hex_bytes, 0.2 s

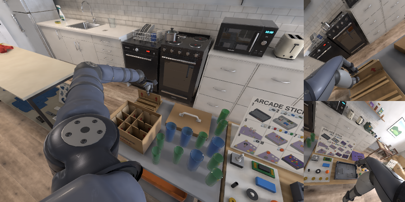R 452 205 -26, 0 100 0, 81 0 58, 96, tips 15 -12 123, 21 106 124, 4 106 125, -13 107 122, -28 104 102. L -20 583 734, 0 100 0, -44 0 -90, 2, tips 15 -37 125, 24 -53 126, 6 -54 126, -10 -40 66, -22 -39 60. Base. Head 54 42. Camera 1475, 0 67 74, 100 0 0

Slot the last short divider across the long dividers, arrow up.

8008008008008008000008008008008008008008008008008008008008008008008068087AE800800800FFB80C7B57EC7ED8177EF8018187F98018017DA8047FD7F0800800800800800
